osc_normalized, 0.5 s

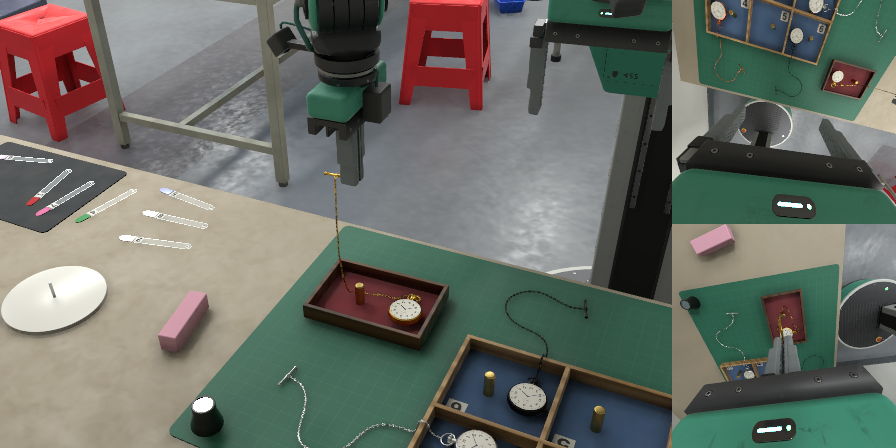R 633 -352 201, 0 0 -100, -100 5 0, 3. L 591 -97 301, 0 0 -100, 0 -100 0, 110. Camera 1329 -54 650, -75 -35 -57, -39 92 -5

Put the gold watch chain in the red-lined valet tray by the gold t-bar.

[0.117, 0.160, -0.182, 0.000, 0.000, 0.000, 1.00, 0.000, 0.000, 0.000, 0.000, 0.000, 0.000, -1.00]
